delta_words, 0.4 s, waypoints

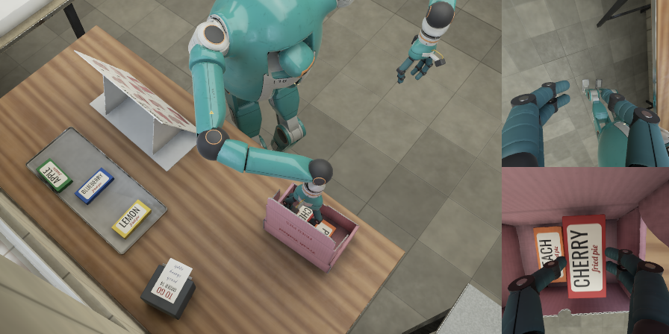R 141 1395 531, -16 97 -18, -79 -1 61, 55, tips 0 -36 145, 12 36 147, -12 36 146. L 493 1232 945, -11 98 -15, -87 -17 -47, 46, tips 0 32 146, 12 -31 146, -12 -31 146. Base. Camera 1479, -1 89 45, 100 1 0

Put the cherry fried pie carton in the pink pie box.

R left 2 down 60 tipaway 0 close 15t500517496i500487498m500486498 L right 2 down 1 away 1 tipaway 0 open 1t500500500i500500500m500500500 B500500500
